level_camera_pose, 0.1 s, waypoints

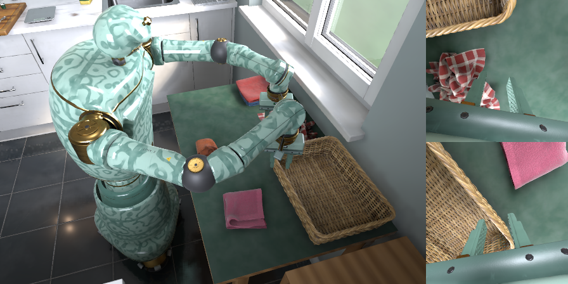R 203 704 571, 4 100 -1, -99 4 14, 37. L 212 710 775, 4 100 0, -99 4 14, 36. Base. Camera 840, -1 72 69, 100 2 0
R551676393504600499401504514037 L553678444504600500401504514036 B500500500

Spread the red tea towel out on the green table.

L553678444503600500401503513036 B513469598
